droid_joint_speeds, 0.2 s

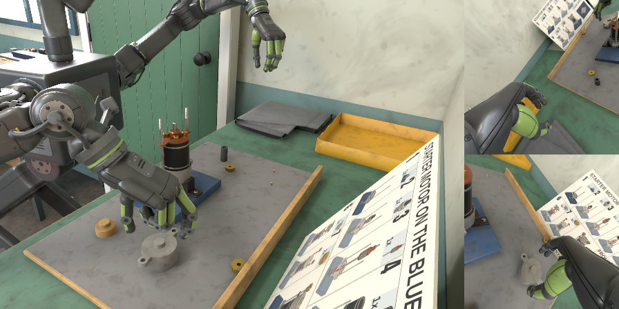R joints 88 77 -66 106 86 -76 15, 474 -364 83, 0 -1 -100, 97 25 0, 71, tips 15 4 125, 23 90 126, 6 90 125, -10 40 66, -22 39 59. L joints -41 139 62 76 129 -70 -10, 529 210 239, 0 0 -100, -76 65 0, 33, tips 15 -23 125, 24 -70 125, 6 -71 125, -10 -40 66, -22 -39 59. Torso joints 254. Base. Camera 678 -728 427, -21 87 -46, 96 26 5

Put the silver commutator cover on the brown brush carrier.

[-0.10, 0.05, -0.03, 0.05, -0.04, 0.12, 0.01, 0.26, 0.000, 0.000, 0.000, 0.000, 0.000, 0.000, 0.000, 0.000, 0.000, 0.000, 0.000, 0.000, 0.000, 0.000, 0.000, 0.00, 0.00, 0.00, 0.00, 0.00, 0.00, 0.00, 0.66, 0.000, 0.000, 0.000, 0.000, 0.000, 0.000, 0.000, 0.000, 0.000, 0.000, 0.000, 0.000, 0.000, 0.000, 0.000, 0.000, 0.000, 0.000, 0.00]
